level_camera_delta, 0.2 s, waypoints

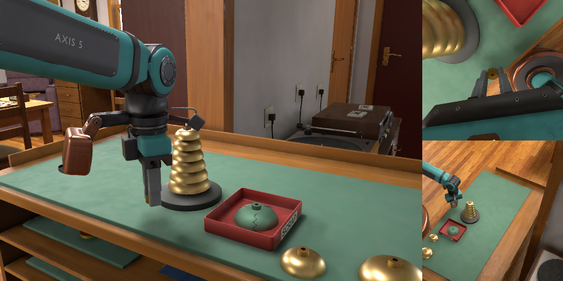R -110 277 591, -1 100 0, 40 0 -92, 23. Camera 341, 0 28 96, 100 1 0

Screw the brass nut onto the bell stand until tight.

R513432524500480500477
